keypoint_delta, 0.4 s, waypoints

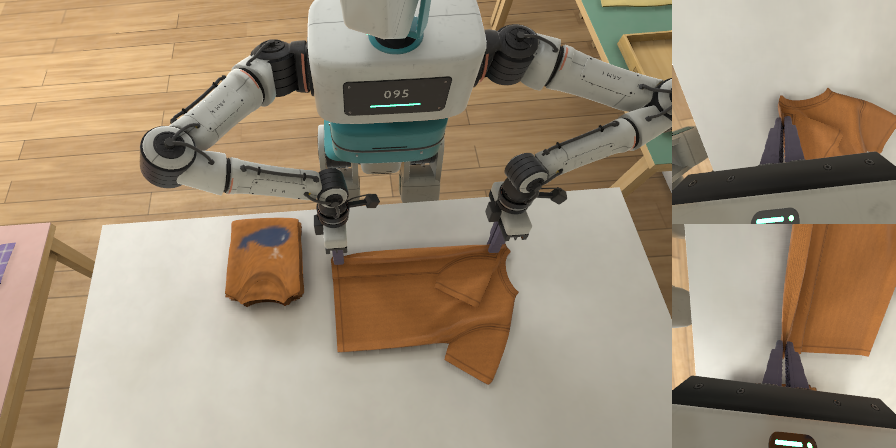R -46 968 362, 1 98 -20, 6 -20 -98, 6. L 333 966 384, 1 98 -19, 6 -19 -98, 4. Base. Camera 1006, -5 90 42, 100 5 0

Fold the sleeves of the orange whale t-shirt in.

R499512511499500505499504516 L499512512500504513501500505 B500500500
